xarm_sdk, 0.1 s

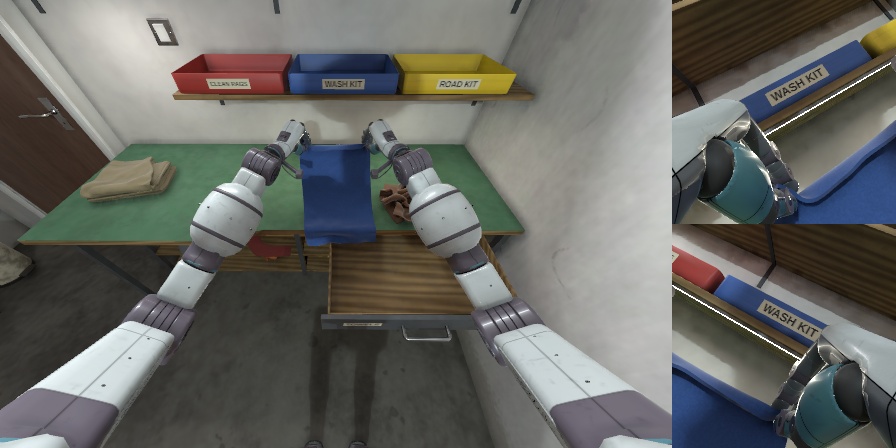R 935 -114 1050, 73 24 -64, 61 20 77, 0, tips 19 52 152, 29 68 155, 6 65 153. L 937 110 1048, 73 -24 -64, -61 19 -77, 0, tips 20 -47 153, 30 -63 155, 6 -62 154. Base. Head 0 49. Camera 182 0 1464, 66 0 -75, 0 -100 0
right.set_servo_cartesian([934.9, -113.7, 1050.0, 129.9, -0.3, 108.3])
right.set_gripper_position(0)
right.move_thumb(19.4, 52.1, 151.8)
right.move_index(28.7, 68.3, 155.4)
right.move_middle(5.5, 65.2, 152.8)
left.set_servo_cartesian([936.5, 109.7, 1048.1, -129.9, -0.3, -108.0])
left.set_gripper_position(0)
left.move_thumb(20.3, -47.4, 153.2)
left.move_index(29.7, -63.2, 155.1)
left.move_middle(5.8, -61.8, 153.6)
base.move(0.0, 0.0, 0.0)
head.move(0.0, 48.6)

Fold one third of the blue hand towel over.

right.set_servo_cartesian([954.4, -113.9, 1025.4, 132.1, 0.0, 108.3])
right.move_thumb(25.3, 81.1, 138.3)
right.move_index(28.8, 43.3, 144.2)
right.move_middle(6.5, 57.7, 148.9)
left.set_servo_cartesian([955.1, 110.9, 1023.5, -132.1, 0.1, -108.0])
left.move_thumb(25.6, -81.5, 138.4)
left.move_index(28.4, -38.3, 143.4)
left.move_middle(6.7, -52.3, 148.8)
